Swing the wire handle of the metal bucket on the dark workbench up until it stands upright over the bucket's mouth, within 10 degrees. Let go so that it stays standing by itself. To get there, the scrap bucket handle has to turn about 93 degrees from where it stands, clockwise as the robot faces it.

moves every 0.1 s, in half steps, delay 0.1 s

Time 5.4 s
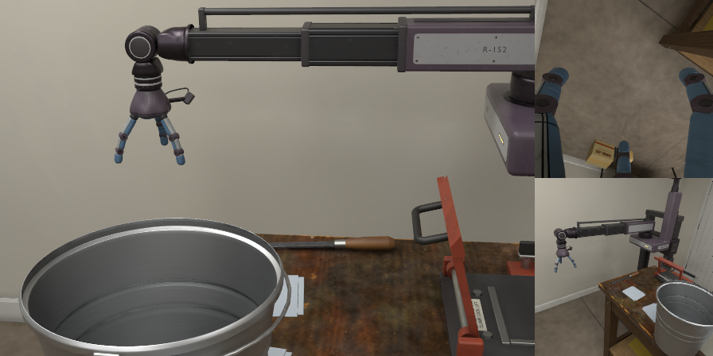C522 R431643636500600500486500401142t500418647i571541647m429541647e456582633

hold
Rt500508503i497498502m503498502
Rt500537510i482492507m517490507
Rt500569507i462482510m536479510
Rt500592489i451476507m547472507
Rt500579476i456478502m543474502
Rt500547478i472486499m527484499
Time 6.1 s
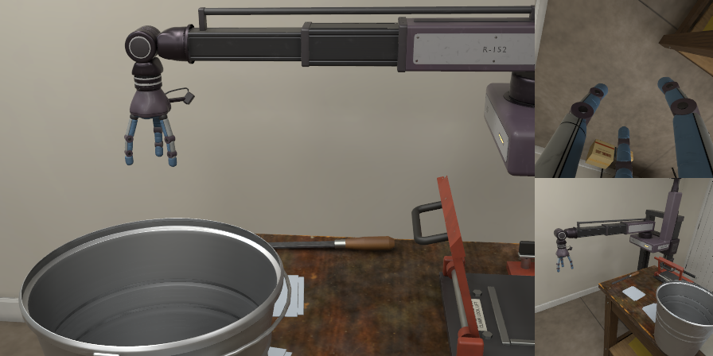C522 R431643636500600500486500401060t500483655i540527656m458524656e456582633

Ri494497500m505497500
Rt500505496i498498499m502499499
Rt500495503i495495492m504498492
Rt500484510i495493473m507496474
Rt500477512i499496459m501500458
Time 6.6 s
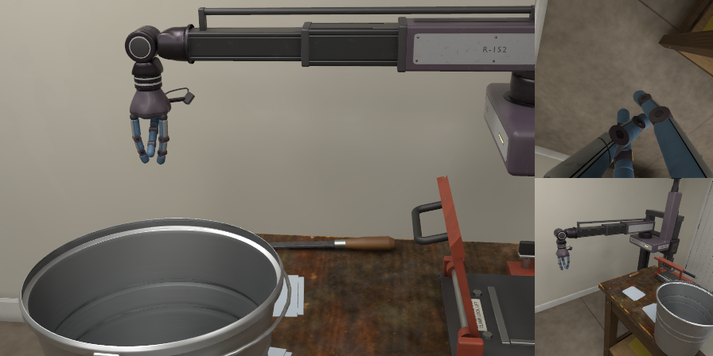C522 R431643636500600500486500401028t500529634i514512654m483509654e456582633

Rt500479509i506501462m496503462
Rt500480508i505504475
Rt500488505i502503490m498503492
Rt500494501i503502497m498502496
Ri501501498
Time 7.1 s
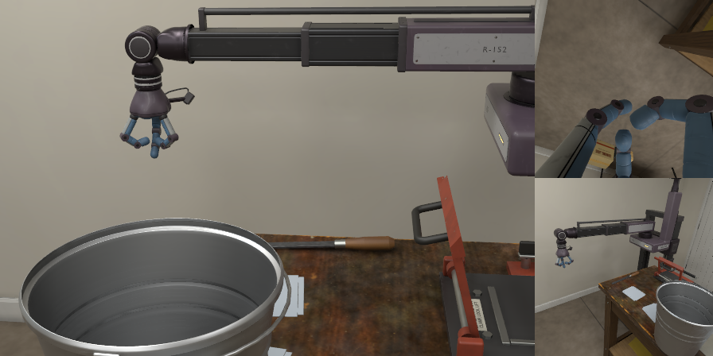C522 R431643636500600500486500401009t500502646i515509610m485509610e456582633

R500494500
R500480500e500480500
R500462500e500464500
R500448500e500452500
R500446500e500446500
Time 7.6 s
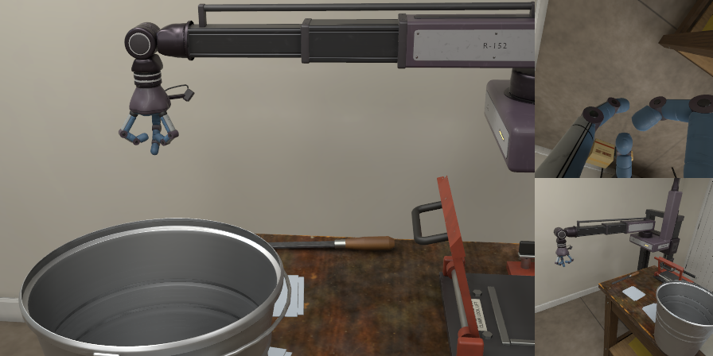C522 R431641636500600500486500401010t500500646i516510608m483510608e456579633

R500456500e500456500
R500474500e500474500
hold
hold
hold
